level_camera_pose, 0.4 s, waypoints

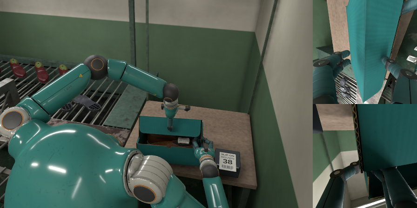R 225 851 1004, -2 6 100, -100 0 -2, 0, tips 0 -9 144, 12 5 146, -12 6 146. L 82 755 1029, 8 89 46, -14 46 -88, 75, tips 0 49 146, 12 -43 147, -12 -43 146. Base. Camera 1756, 1 55 84, 100 -1 0
R556713501498506600400500498000t500500500i500500500m500500500 L520689507508589546486546412075t500500500i500500500m500500500 B500500500

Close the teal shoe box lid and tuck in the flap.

R556713501498507600400500498000t500517491i500487493m500486493 L521692512508588546486547413072t500497500
